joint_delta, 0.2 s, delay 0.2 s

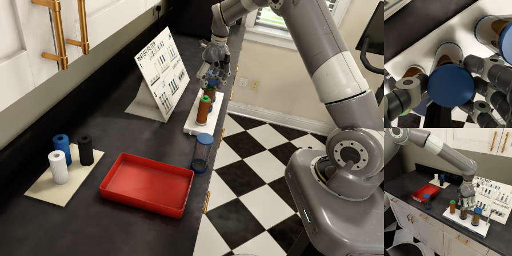R joints 51 44 -24 81 0 70 43, 318 -584 1085, -1 0 -100, -77 -64 0, 52, tips 0 -35 175, 30 28 177, 0 40 178, -30 24 176. Torso joints 890. Camera 518 470 1640, -12 -79 -60, -99 4 14

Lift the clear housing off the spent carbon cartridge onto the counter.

R579488619491412489058485t500528491i500491498m500476495r500495499
